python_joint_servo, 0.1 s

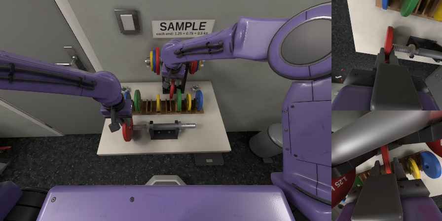R joints 133 -2 35 83 -31 -56 78, 589 -36 972, 29 -4 -96, -17 -99 -1, 38. L joints 161 21 24 133 -26 -51 64, 366 166 970, 0 0 -100, 3 -100 0, 15. Torso joints 737. Base. Head 0 57. Camera 122 1 1439, 54 0 -84, 0 -100 0
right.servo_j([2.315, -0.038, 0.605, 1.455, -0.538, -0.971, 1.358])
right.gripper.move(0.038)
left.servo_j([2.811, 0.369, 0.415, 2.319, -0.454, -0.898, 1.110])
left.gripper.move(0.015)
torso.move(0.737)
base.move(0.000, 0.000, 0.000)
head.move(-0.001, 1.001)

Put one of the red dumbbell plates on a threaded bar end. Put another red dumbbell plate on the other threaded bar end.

right.servo_j([2.297, -0.044, 0.594, 1.446, -0.555, -0.945, 1.354])
left.servo_j([2.821, 0.372, 0.418, 2.321, -0.445, -0.909, 1.111])
left.gripper.move(0.000)
